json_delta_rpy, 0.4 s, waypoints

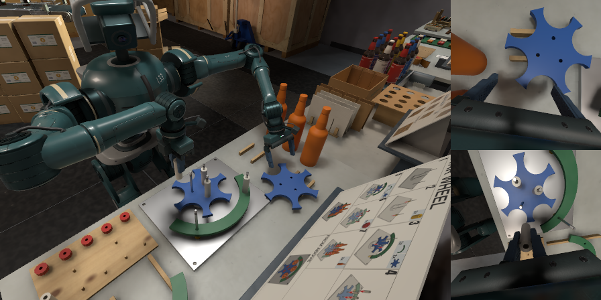R 332 -64 207, 0 0 -100, 100 -4 0, 20. L 490 341 63, 41 -4 -91, -26 -96 -7, 110. Base. Camera 765 -373 724, -48 59 -65, 76 65 3

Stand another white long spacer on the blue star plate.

{"right": {"position": {"x": 0.8, "y": 48.2, "z": 6.0}, "rotation": {"roll": -0.1, "pitch": -0.1, "yaw": -2.6}, "grip": 0.00}, "left": {"position": {"x": -0.8, "y": 0.2, "z": -0.6}, "rotation": {"roll": 0.0, "pitch": 0.2, "yaw": -0.7}}, "base": {"forward": -0.4, "left": 0.1, "turn_left": 0.0}}
